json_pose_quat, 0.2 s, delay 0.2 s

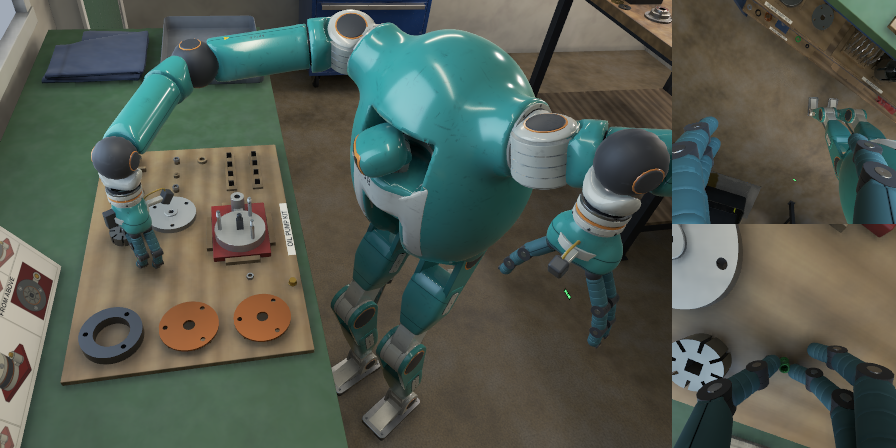R 569 -228 32, 1 2 -100, -2 100 2, 17, tips 0 -12 145, 12 32 147, -12 11 147. L 233 399 265, 1 0 -100, 0 -100 0, 126, tips 0 75 145, 12 -74 147, -12 -74 147. Base. Camera 787 511 822, -51 -50 -69, -75 66 7
{"right": {"position": [0.569, -0.228, 0.032], "rotation": [0.003, -0.009, 1.000, 0.011], "gripper": 0.017, "thumb": [0.000, -0.012, 0.145], "index": [0.012, 0.032, 0.147], "middle": [-0.012, 0.011, 0.147]}, "left": {"position": [0.233, 0.399, 0.265], "rotation": [0.002, -1.000, 0.000, -0.005], "gripper": 0.126, "thumb": [0.000, 0.075, 0.145], "index": [0.012, -0.074, 0.147], "middle": [-0.012, -0.074, 0.147]}, "base": [0.000, 0.000, 0.000]}

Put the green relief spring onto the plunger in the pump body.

{"right": {"gripper": 0.000, "thumb": [0.000, -0.007, 0.146], "middle": [-0.012, 0.005, 0.145]}}
